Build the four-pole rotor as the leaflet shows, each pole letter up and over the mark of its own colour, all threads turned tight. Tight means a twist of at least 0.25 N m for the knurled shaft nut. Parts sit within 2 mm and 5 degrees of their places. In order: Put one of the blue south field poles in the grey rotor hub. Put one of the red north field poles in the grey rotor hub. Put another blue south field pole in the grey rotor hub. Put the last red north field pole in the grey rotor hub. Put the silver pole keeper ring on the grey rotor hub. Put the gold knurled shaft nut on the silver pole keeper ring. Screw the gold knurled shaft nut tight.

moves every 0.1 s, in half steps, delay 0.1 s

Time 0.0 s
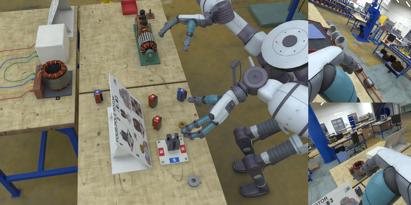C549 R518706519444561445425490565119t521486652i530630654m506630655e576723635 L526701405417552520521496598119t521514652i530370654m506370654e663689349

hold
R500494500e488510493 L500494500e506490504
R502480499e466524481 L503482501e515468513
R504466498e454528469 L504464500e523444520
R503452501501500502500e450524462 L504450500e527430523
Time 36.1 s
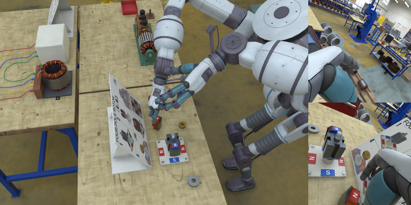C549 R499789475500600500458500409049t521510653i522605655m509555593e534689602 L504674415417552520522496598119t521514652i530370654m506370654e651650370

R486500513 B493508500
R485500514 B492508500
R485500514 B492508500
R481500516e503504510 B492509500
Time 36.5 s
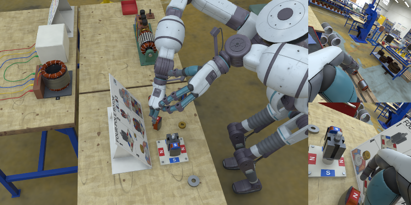C549 R500789475500600500458500409049t521510653i522605655m509555593e537691602 L507674412417552520521496598119t521514652i530370654m506370654e654650367

R480500519e503504512 B492509500
R478500519e504504513 B491510500
R478502519 B490511500
R478500519 B489511500
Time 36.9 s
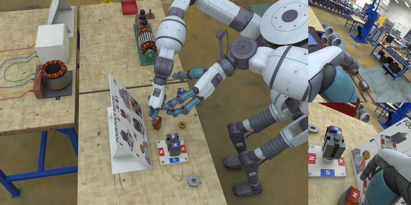C549 R499789476500600500458500409049t521510653i522605655m509555593e541692601 L511674409417552520521496598119t521514652i530370654m506370654e657650364

R478500519 B489511500
R477498520 B489512500
R474500524 B489512500
R473502522 B489513500
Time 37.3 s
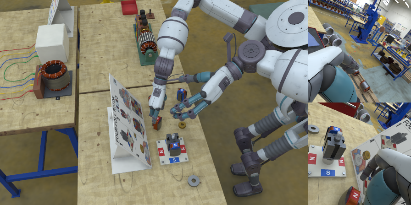C549 R499788475500600500458500409049t521510653i522605655m509555593e546694600 L516674405417551520522496598119t521514652i530370654m506370654e662650360

R474502524 B488513500
R474500524e503512516 B488513500
R474498524e505506515 B488513500
R474498524 B488513500
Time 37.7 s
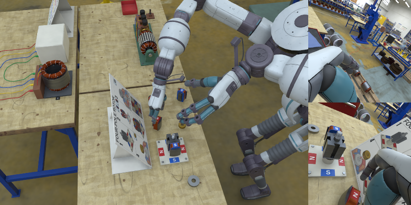C549 R499789475500600500458500409049t521510653i522605655m509555593e552698599 L521674400417551520522496598119t521514652i530370654m506370654e667650355

R472502525 B487514500
R472502525 B487514500
R472500525 B487514500
R472500525 B487514500
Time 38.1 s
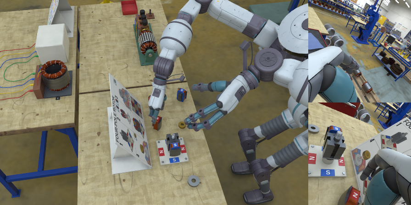C549 R499789476500600500458500409049t521510653i522605655m509555593e558700597 L526674395417552520521496598119t521514652i530370654m506370654e673650350

R472500525 B487514500
R471500527 B487514500
R472500525e503510510 B487514500
R470500526e502510508 B487514500
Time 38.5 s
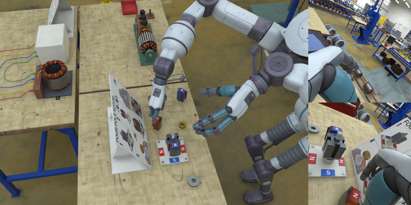C549 R499789476500600500458500409049t521510653i522605655m509555593e564704594 L532674390417552520522496598119t521514652i530370654m506370654e678650345

R474500524e501510506 B488513500
R472500525e502512508 B488513500
R474500524e501510506 B488513500
R472500525 B488513500
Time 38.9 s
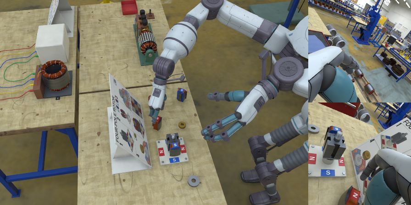C549 R499788476500600500458500409049t521510653i522605655m509555593e570706591 L537674385417551520521496598119t521514652i530370654m506370654e684650340

R476500523 B488513500
R476502523 B488513500
R475500521 B488512500
R475500521 B489512500
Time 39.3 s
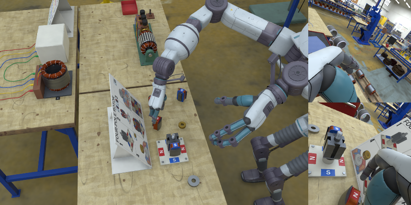C549 R499789476500600500458500409049t521510653i522605655m509555593e575709588 L543674380417552520522496598119t521514652i530370654m506370654e689650335

R476502523 B490511500
R477502522 B490511500
R477500518 B490511500
R479500517e500502500 B490510500
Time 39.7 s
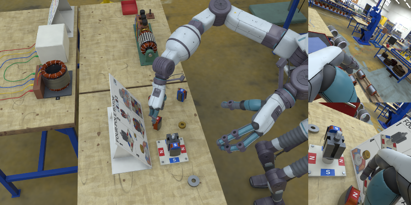C549 R499789476500600500458500409049t521510653i522605655m509555593e580711585 L547674376417552520521496598119t521514652i530370654m506370654e694650331

R481498516 B491510500
R481500516 B492509500
R483500515 B493509500
R483502515 B493508500
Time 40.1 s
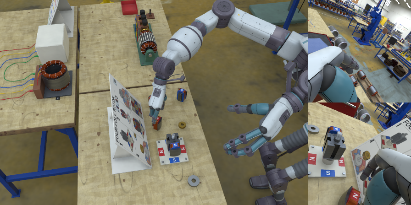C549 R499788476500600500458500409049t521510653i522605655m509555593e584712581 L552674373417551520522496598119t521514652i530370654m506370654e698650328

R485500514 B493507500
R486500513 B493506500
R488498512 B494506500
R489500510 B495505500
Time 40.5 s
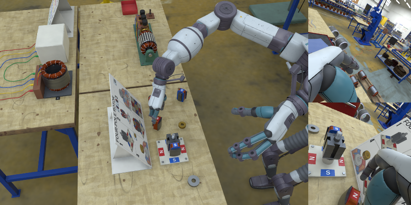C549 R499789476500600500458500409049t521510653i522605655m509555593e587714579 L554674370417552520521496598119t521514652i530370654m506370654e701650325

R490500507 B496505500
R492502506 B496504500
R492502506 B497504500
R495500504 B498503500
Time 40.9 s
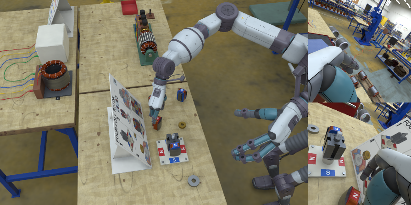C549 R499789476500600500458500409049t521510653i522605655m509555593e589715577 L556674368417552520521496598119t521514652i530370654m506370654e703650323

R497500504 B498502500
R497502504
hold
hold
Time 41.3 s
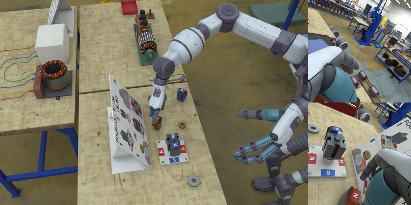C549 R499789476500600500458500409049t521510653i522605655m509555593e589715576 L557674368417551520522496598119t521514652i530370654m506370654e704650322

R500500500
hold
hold
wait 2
R500514500t500502500i500499500
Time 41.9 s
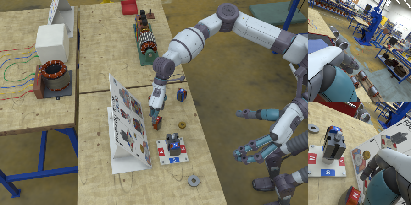C549 R499789476500600500458500409049t521510653i522605655m509555593e589715576 L557674368417552520521496598119t521514652i530370654m506370654e704650322

R497528499t500506500i500496500
R497540499500498500500t500509500i500492500
R496540497t500511500i500490500
R499538498t500511500i500490500
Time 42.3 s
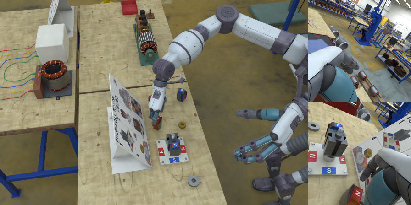C549 R499793476500600500458500409042t521516653i522601655m509555593e589718576 L557674368417552520521496598119t521514652i530370654m506370654e704650322

R500530500t500510500i501490500e496510495
R500520500t500509500i501489500e499502498
R500514500t500508500i500494500
Rt501503499i501495499
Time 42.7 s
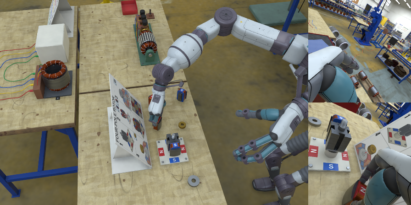C549 R499799475500600500459500409024t521528654i522589655m509555593e588720575 L557674368417551520521496598119t521514652i530370654m506370654e704650322

R500504500t502513496i502484496m500500497
Rt503524493i504474492m500499496
Rt502526493i504473492m500500496
Rt503528492i505471491m500500496
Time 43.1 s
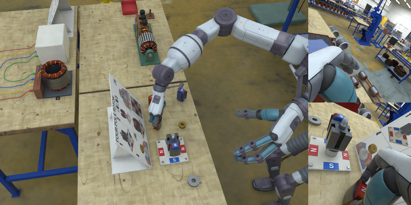C549 R499800475500600500459500409022t521529653i522587654m509555590e588721575 L557674368417552520521496598119t521514652i530370654m506370654e704650322

Rm500500496
Rm500500496
Rm500500496
hold
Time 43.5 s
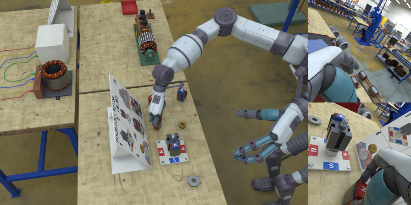C549 R499800475500600500458500409021t521529653i523587654m509555585e588721575 L557674368417552520522496598119t521514652i530370654m506370654e704650322

Rm500500496
hold
R500486500
R500460500m500501498
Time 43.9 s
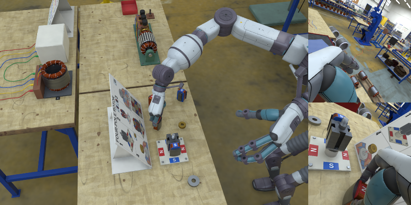C549 R499800475500600500458500409021t521529653i523587654m509555581e588721575 L557674368417552520522496598119t521514652i530370654m506370654e704650322

R499426498500504500500e508462503 Le502500499
R501398493498510501500e510442502
R503400488500520500500
R505430482500532500500
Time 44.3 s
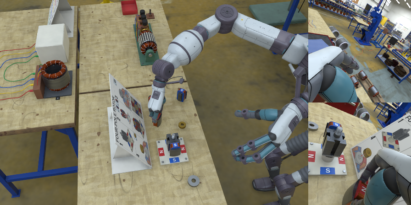C549 R498790475500600500456500410022t521529653i523587654m509556578e589715576 L556674368417552520522496598119t521514652i530370654m506370654e704650322

R501462479501540502500
R502482477501540502500e506434479
R502482477500540500500e504432471
R503478479500542500500e503446474
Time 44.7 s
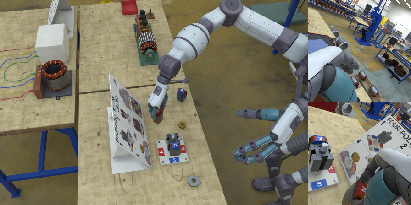C549 R499781471500600500436500424022t521529653i523587654m509556578e591703573 L557674368417552520521496598119t521514652i530370654m506370654e704650322

R506480479501542502500e500464478
R503480479501542502500e496484482
R500480478501540502500e491490478
R500482478501540502500e492480470
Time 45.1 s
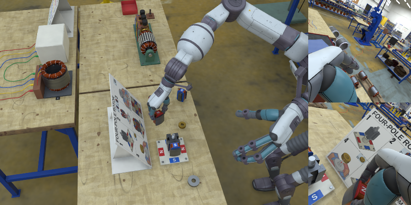C549 R500778467500600500416500445022t521529653i523587654m509556578e591695569 L557674368417552520521496598119t521514652i530370654m506370654e704650322

R503482479501542502500e493470463
R504480476501542502500
R505482478503540501500e485496465
R502478477503540501500
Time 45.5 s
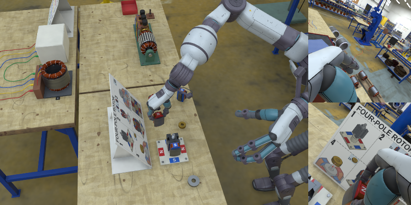C549 R500776463500600499404500471022t521529653i523587654m509556578e589691563 L556674368417552520521496598119t521514652i530370654m506370654e704650323

R501482479500542500500
R502482477500542500500
R503482479503542501500
R505480478503540501500e489476441
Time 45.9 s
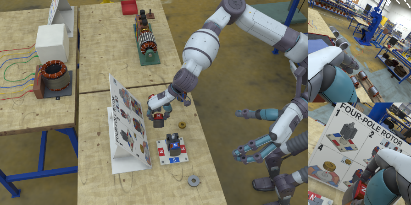C549 R500773458501600499400500499022t521529653i523587654m509556578e586690555 L556674368417552520521496598119t521514652i530370654m506370654e704650323

R505480478503540501500e492476442
R503480479502540499500t504528492e489482436
R502480477502542499500e491484435
R502482477501542502500e491486435
